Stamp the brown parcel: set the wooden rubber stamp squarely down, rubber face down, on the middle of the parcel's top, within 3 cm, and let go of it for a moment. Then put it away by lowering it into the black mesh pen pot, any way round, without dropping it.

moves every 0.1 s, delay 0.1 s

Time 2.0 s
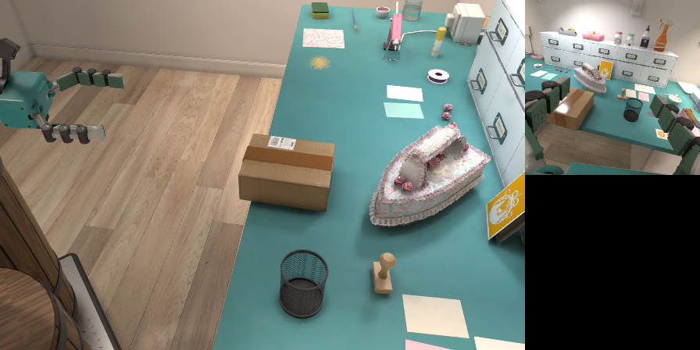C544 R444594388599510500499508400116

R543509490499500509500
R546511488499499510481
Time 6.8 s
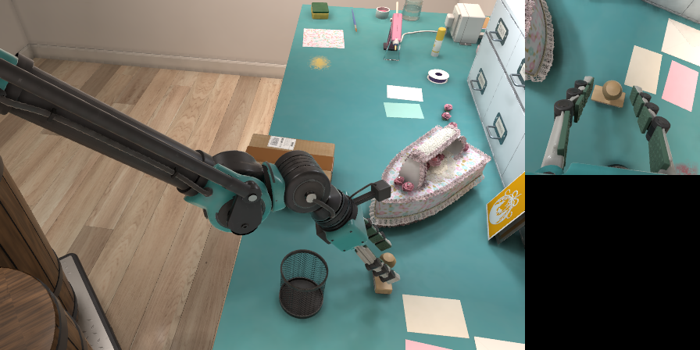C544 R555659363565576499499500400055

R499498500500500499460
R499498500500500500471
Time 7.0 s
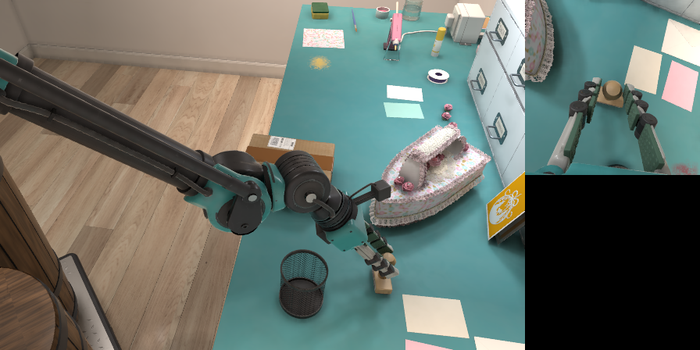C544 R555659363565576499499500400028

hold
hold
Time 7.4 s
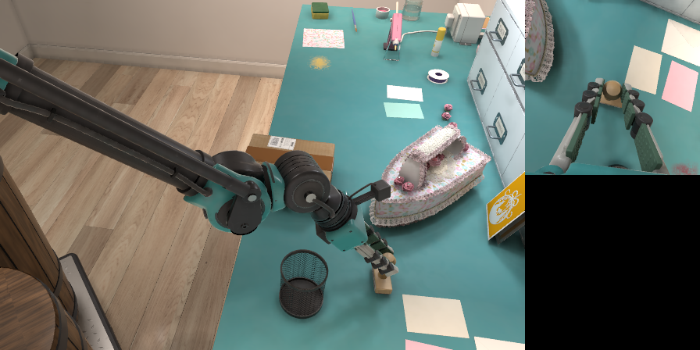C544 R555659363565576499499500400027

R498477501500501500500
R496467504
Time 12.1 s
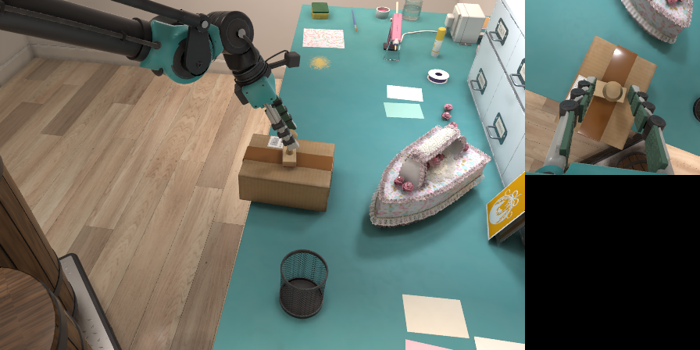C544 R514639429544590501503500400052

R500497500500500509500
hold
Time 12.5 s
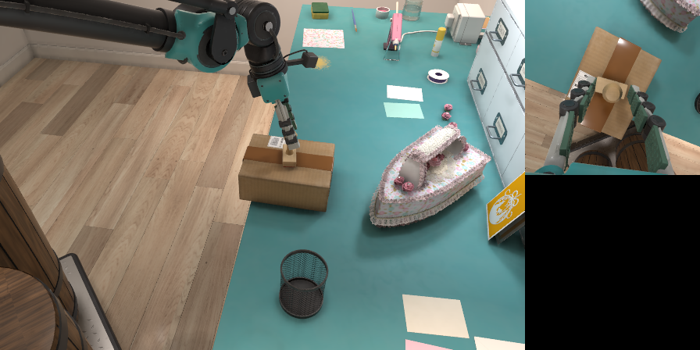C544 R515638429531595502503501400052

R499499500500500500460
R499499500500500500460
R499498499500500500460
hold
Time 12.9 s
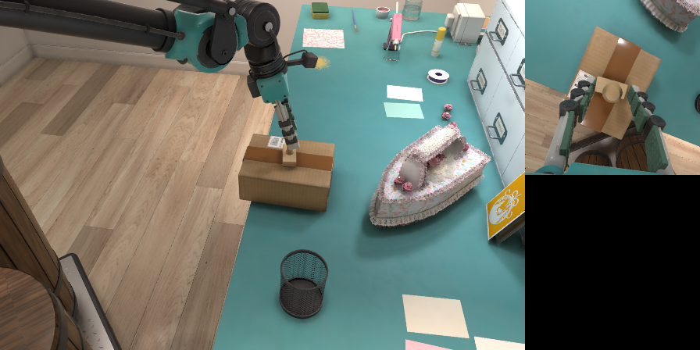C544 R515638429530595502503501400052

R499499500
R499499500500500500460
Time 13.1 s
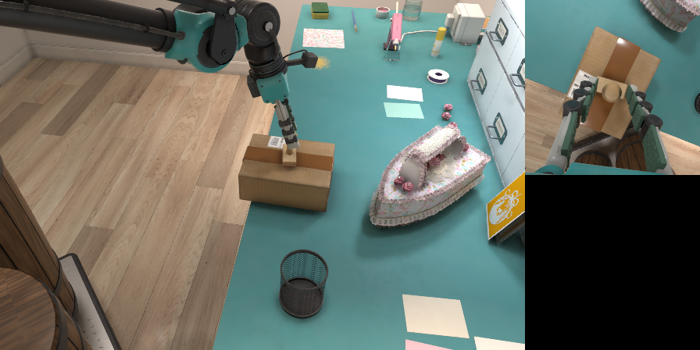C544 R515638429530595502503501400041

R499498500500500500465
hold
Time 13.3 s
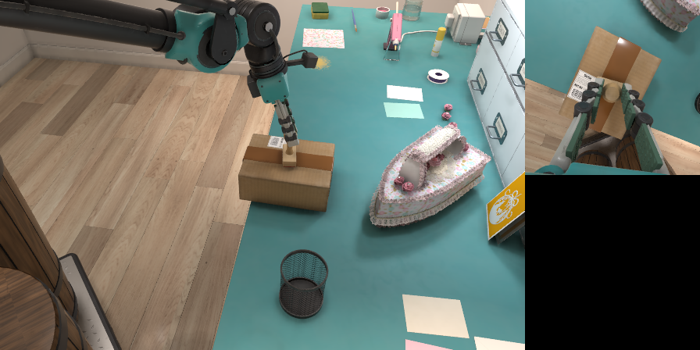C544 R515638429530595502503501400028

hold
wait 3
R500490497
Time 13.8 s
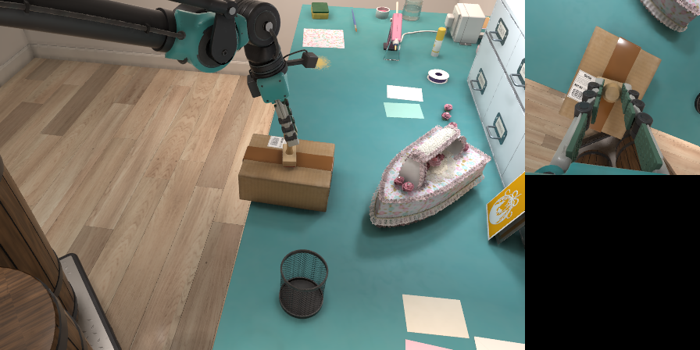C544 R515638429530595502503501400027

R500480492500500499500
R499476480
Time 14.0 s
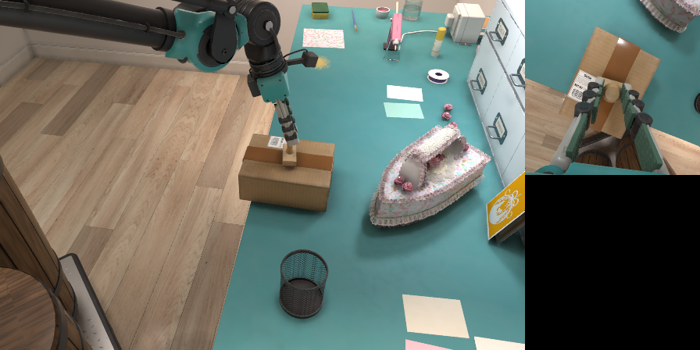C544 R515637429530595502503501400027

R500478469500501500500
R501482459
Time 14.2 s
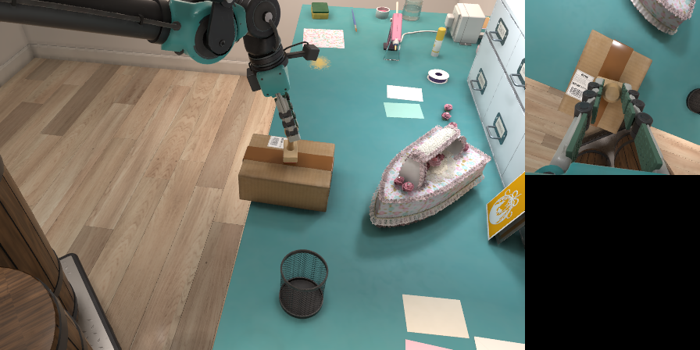C544 R515631423531595502503501400027

R502486454500501500500
R502490451
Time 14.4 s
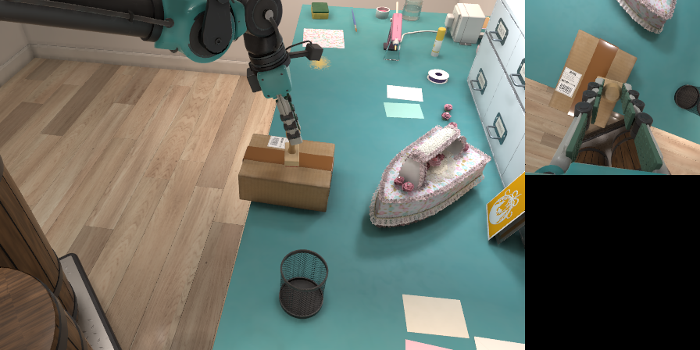C544 R516628416530595502502501400027

R502493450499501500500
R501496449499502500500
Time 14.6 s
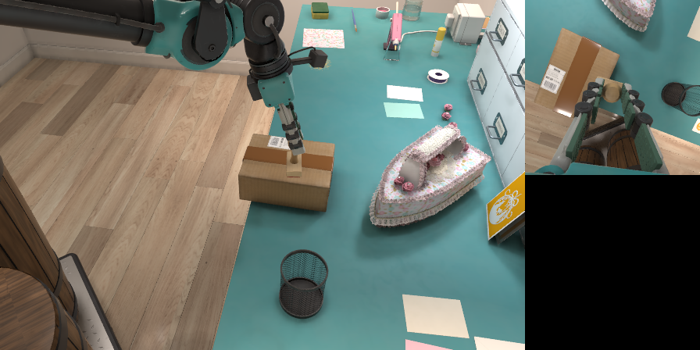C544 R516626405530595502502501400027

R501497449
R501498450
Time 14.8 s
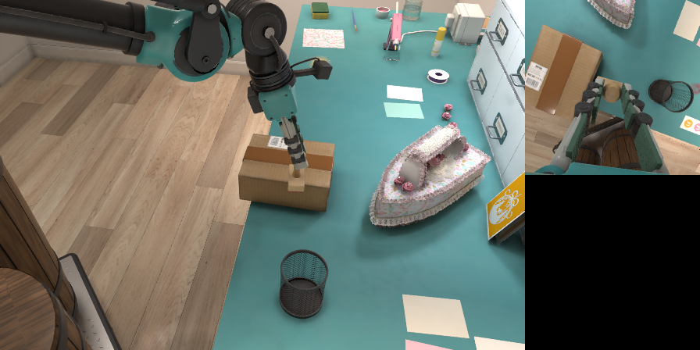C544 R516625394530595501500501400027

R501500450499501500500
R502502450
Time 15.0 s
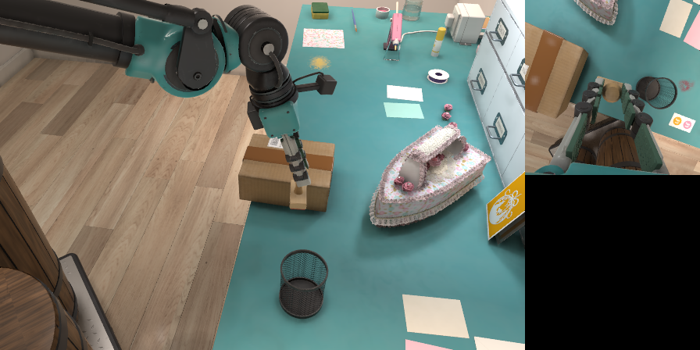C544 R517625383530595501500501400027

R502503451500502500500
R501504457
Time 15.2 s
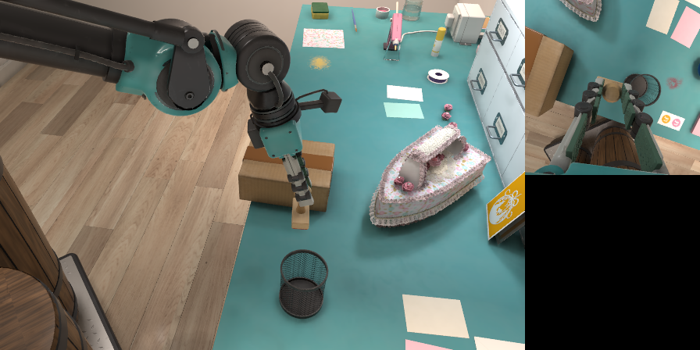C544 R517626372530595501499501400027

R500505463
R500506472
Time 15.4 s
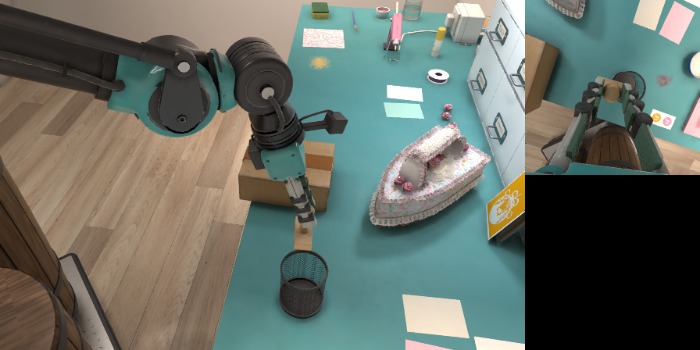C544 R518627362530595501498502400027

R500505480
R500502490
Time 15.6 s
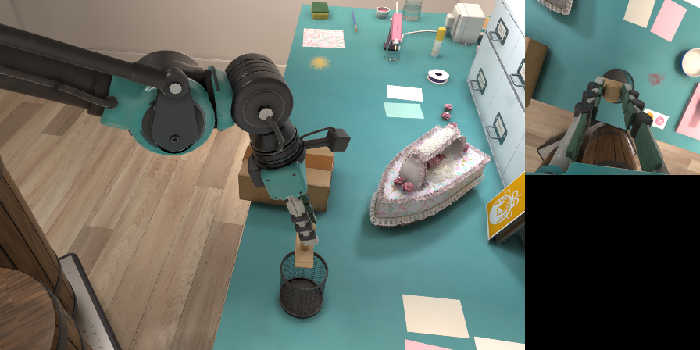C544 R518629356530595501498502400027

hold
hold
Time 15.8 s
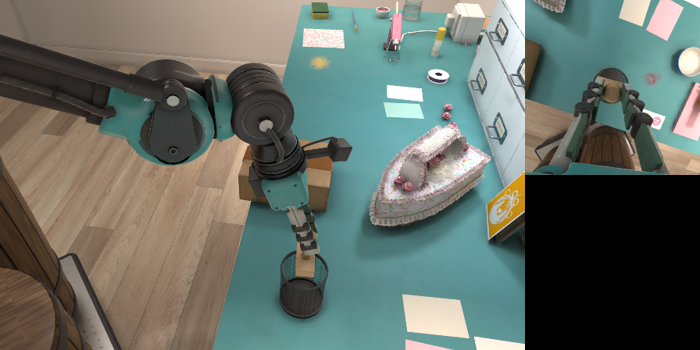C544 R518630353530595501498501400027

hold
hold
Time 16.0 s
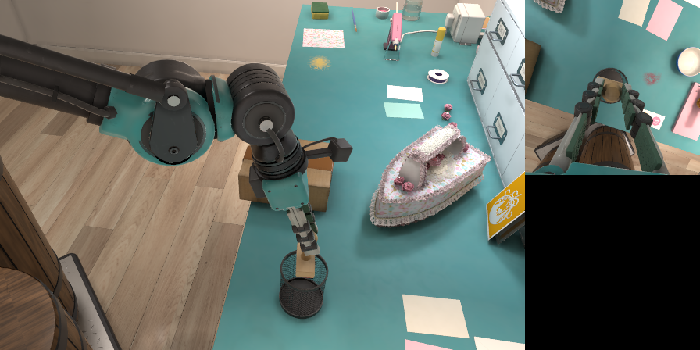C544 R518630353530595500498501400027

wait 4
R498502500
R498506500
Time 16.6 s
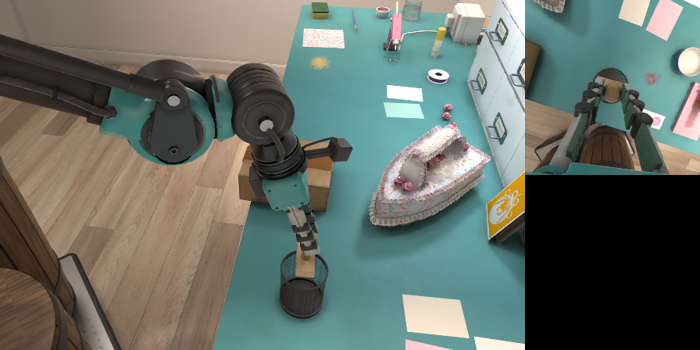C544 R518630353530595500498501400027

R499511500
R499515499
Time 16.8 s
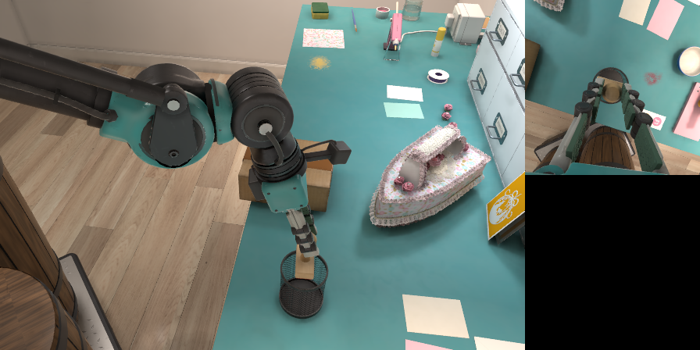C544 R518632353530595500498501400027

R498520499
R499523500
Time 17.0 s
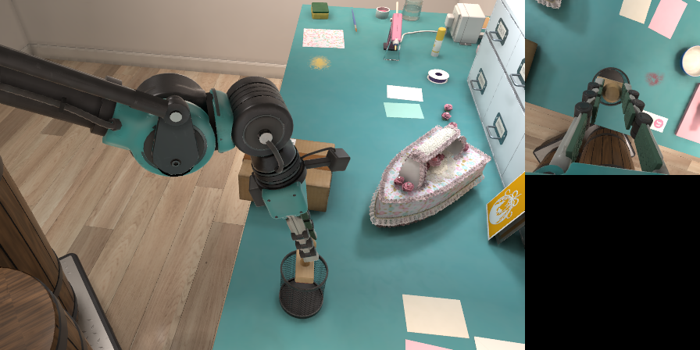C544 R518635353530595500498501400027

R499525500
R499526500
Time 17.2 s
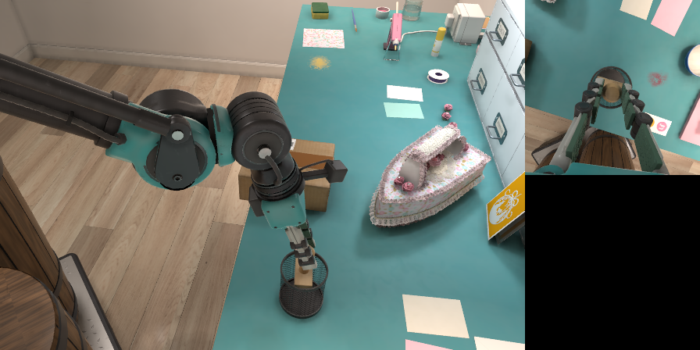C544 R518641353531595500498501400027

R499524500
R498520500
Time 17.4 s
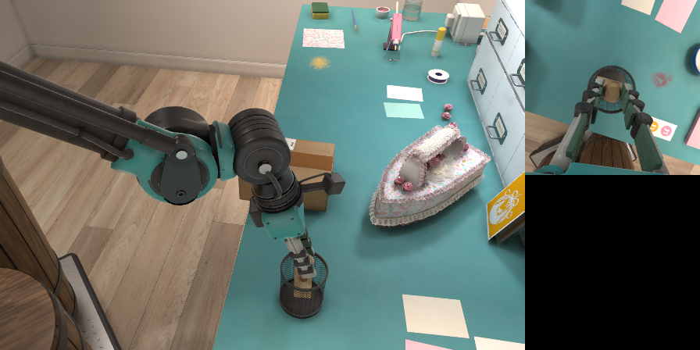C544 R518647353531595500498501400027

R498517500
R499513500
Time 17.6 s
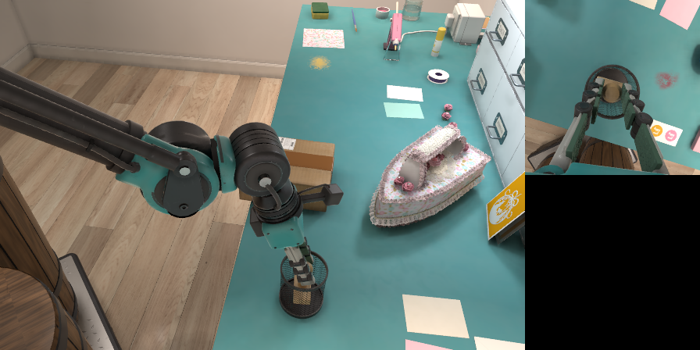C544 R518652353530595500498501400027

R500509500
R499506500500501500510
